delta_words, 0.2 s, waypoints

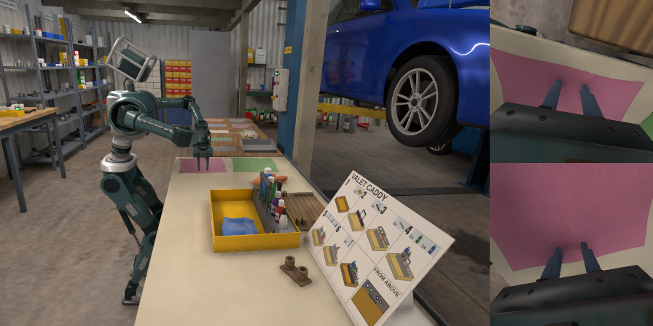R -218 571 1605, 0 100 0, 99 0 16, 36. L -254 571 1808, -1 100 -1, 99 1 17, 36. Base. Camera 588, 1 31 95, 100 -4 0

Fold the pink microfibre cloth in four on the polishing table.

R down 3 L down 3 B500500500
